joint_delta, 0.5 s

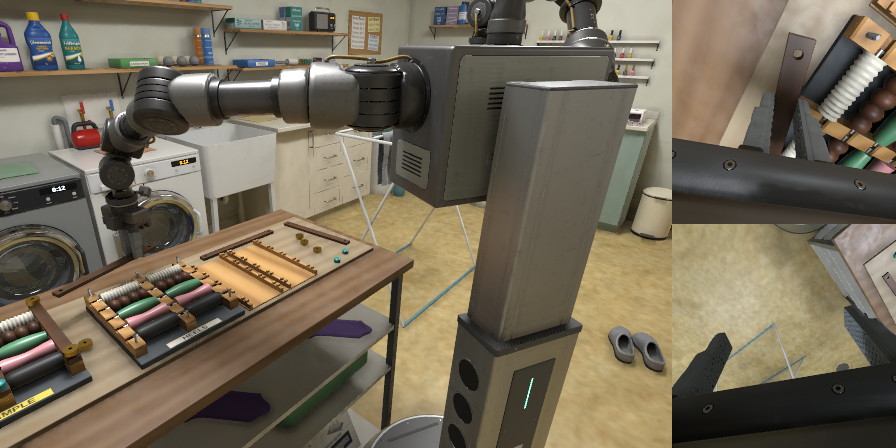R joints 135 33 -90 137 -76 43 -160, 339 -188 453, 0 0 -100, 0 100 0, 110. L joints 91 67 -128 54 -59 21 -144, 424 727 103, 1 1 -100, -73 -69 -1, 20. Torso joints 833. Base. Camera -610 589 582, 85 -34 -40, -36 -93 1

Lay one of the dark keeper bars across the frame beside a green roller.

R500500500500500500500500 L473595579522461458798480 B500500500
